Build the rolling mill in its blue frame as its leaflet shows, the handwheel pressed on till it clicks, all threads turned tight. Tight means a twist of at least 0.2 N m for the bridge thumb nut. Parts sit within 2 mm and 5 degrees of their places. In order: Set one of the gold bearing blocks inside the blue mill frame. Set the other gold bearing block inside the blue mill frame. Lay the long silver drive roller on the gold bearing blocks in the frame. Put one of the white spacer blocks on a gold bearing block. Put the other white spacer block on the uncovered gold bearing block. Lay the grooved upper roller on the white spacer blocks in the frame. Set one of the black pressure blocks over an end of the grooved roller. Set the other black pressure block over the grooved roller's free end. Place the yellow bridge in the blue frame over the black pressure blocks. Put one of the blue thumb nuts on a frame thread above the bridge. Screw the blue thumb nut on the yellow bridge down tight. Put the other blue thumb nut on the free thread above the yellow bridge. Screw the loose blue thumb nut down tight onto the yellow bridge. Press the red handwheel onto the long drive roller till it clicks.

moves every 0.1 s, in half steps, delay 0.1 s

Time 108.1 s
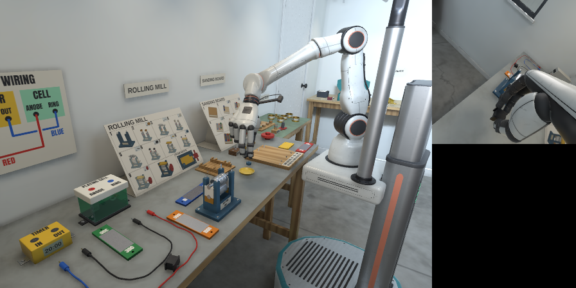C520 R535598493500600496461497408021t521542677i534584678m509586677r486560579l469560572e636492528

R445466420498516504500
R447468419497516503500
R447472419497514503500
R449482425498512504500
R456492435498512504500t504522494i497487496m500492497r499501500
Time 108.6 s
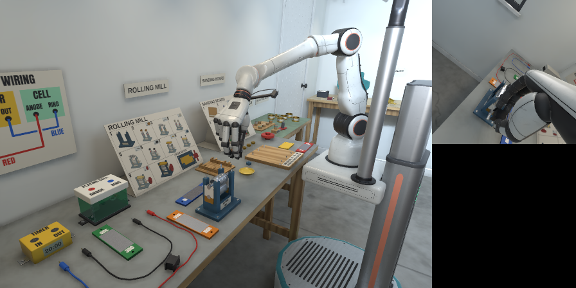C520 R518589469500600496447497416021t521542677i534584678m509586677r486560579l469560572e628494523

R470504454
R482512473
R492510491498502504500
hold
hold
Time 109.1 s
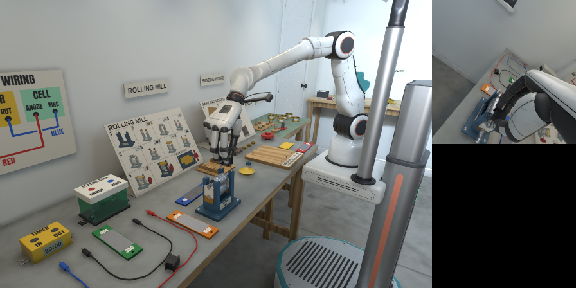C520 R511590457499600497442497419022t521542677i533584679m509586678r485561580l469560572e621497519

R501498501499500501500
R501500501499500501500
hold
hold
R501502501
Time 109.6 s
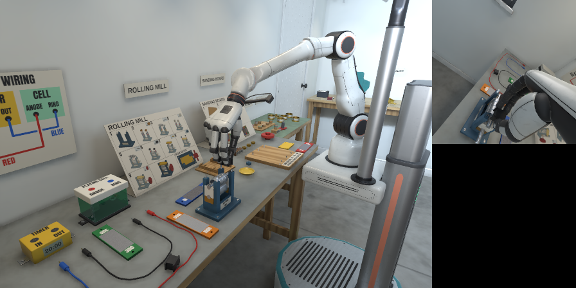C520 R510591457498600496442495419022t521542677i533584679m509586678r485561580l469560572e622497519

R501510501
R501518501
R501520501
R501514501
R503508500
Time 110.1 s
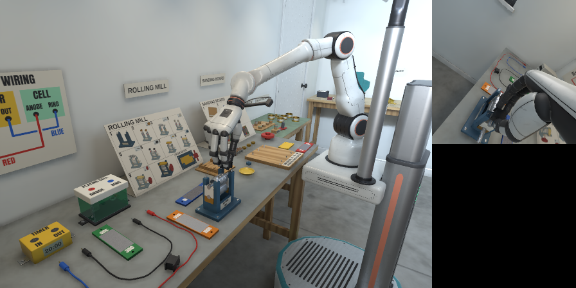C520 R510594458498600496442495419022t521542677i533584679m509586678r485561580l469560572e620497519

R503504500
R501504501
R501504501
hold
R503500500t502522494i498486495m499493498
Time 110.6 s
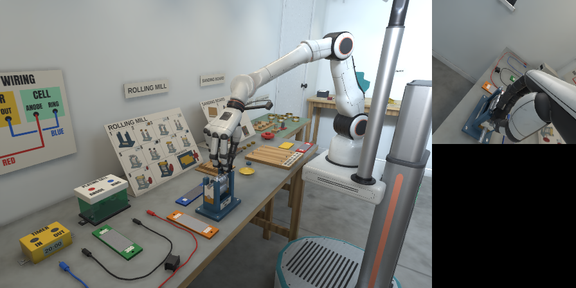C520 R510596458497600496442495419022t521542677i533584679m509585677r485561580l469560572e620497518

hold
hold
R501506501
R501514501
hold
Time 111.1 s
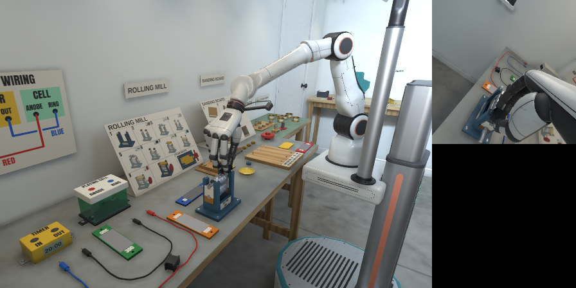C520 R510597457497600496442495419021t521542677i534584679m509585678r485561580l469560572e620497518

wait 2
R503498500
Rt502516496i498490497m500495498
Rt501506499i499496499m500498499
R501498501t500499500i500501500m500501500
Rt500499500i500501500m500501500
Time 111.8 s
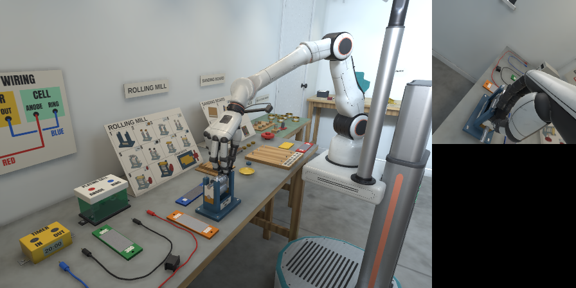C520 R510599457497600496442495419022t521541677i534584679m509586678r485561580l469560572e619498518

Rt500499500i500502500m500502500
Rt500498500i500502500m500503500
Rt500495500i500510500m500507500r500499502l501497503
Ri500509499m500507499r501497509l500498504
Rt500499499r500499507l501497508
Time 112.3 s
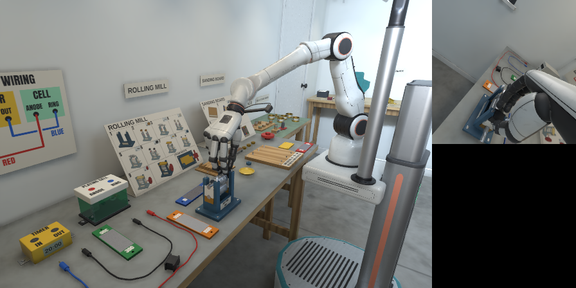C520 R510599457497600496442495419028t521539677i534587679m509589678r485561580l469560573e619498518

Rm500502500r500499504l501499505
Rt500502500r500500503
Rt500501500l501500502
Rr500500503l500500502
Rr500500503l500500502
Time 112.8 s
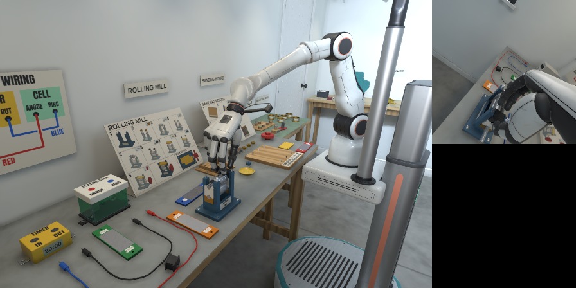C520 R510599457498600496442495419037t521537677i534596678m509595678r486558589l469556580e619498518

Rr500500503l500500503
R503496500t500499500i500501500m500502500
R503482500r500499502
R501468501t500499500l501499501
R501458504500506500500
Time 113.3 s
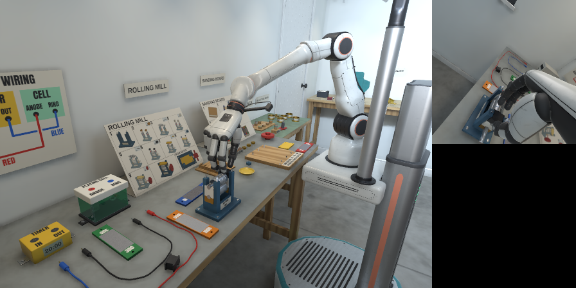C520 R510597457497600496442495419038t521537677i534596678m509597678r486558593l469556584e619497518

R500454503500514500500
R497450503500520500500
R494452505500526500500
R492458509500528500500
R489464512501524501500
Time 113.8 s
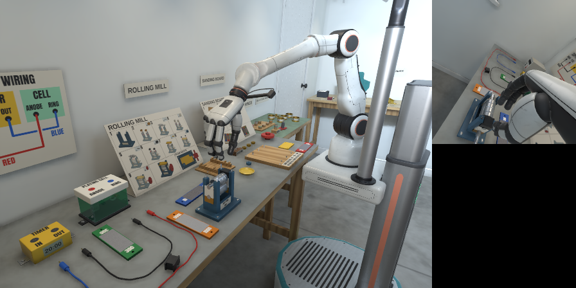C520 R509585458497600496428495431039t521537677i534596678m509597678r486557594l470555585e625495519

R488474513501518501500
R490484509500512500500
R494492505500506500500
hold
hold
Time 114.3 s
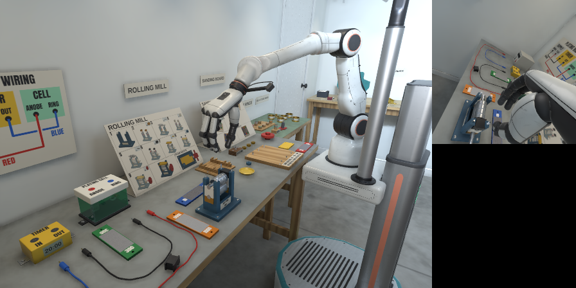C520 R506580461497600496420495441039t521537677i534596678m509597678r486557594l470555585e627494520

hold
B497505500
B492513500
B487522500
B482530501
B477537501
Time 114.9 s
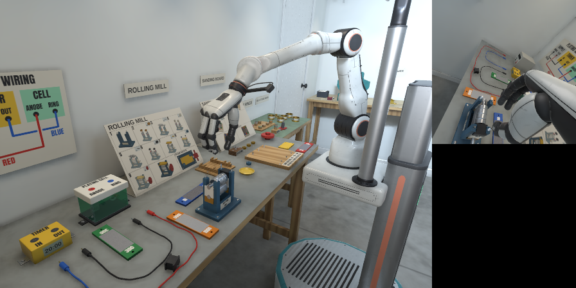C520 R505580455497600496420495440039t521537677i534596678m509597678r486557594l470555585e626494514

B473544501
B470550501
B468554501
B466556501
B466556501
